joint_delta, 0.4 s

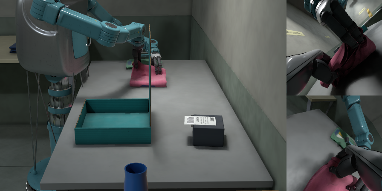R joints 73 -4 -89 75 75 -62 -17, 389 139 72, 1 -20 -98, -8 98 -20, 2, tips 15 40 123, 20 56 125, 5 58 125. L joints 33 42 -46 77 130 -42 -93, 499 156 34, 23 -53 -82, -33 75 -57, 4, tips 17 -42 120, 21 -60 123, 5 -61 123. Torso joints 331. Base. Camera 841 -1893 681, -19 92 -35, 98 20 -1

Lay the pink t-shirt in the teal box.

R490497495490494509494498t505531483i500477489m500487494 L538507471497470492540496t501481492i499517494m500509498 B500500500
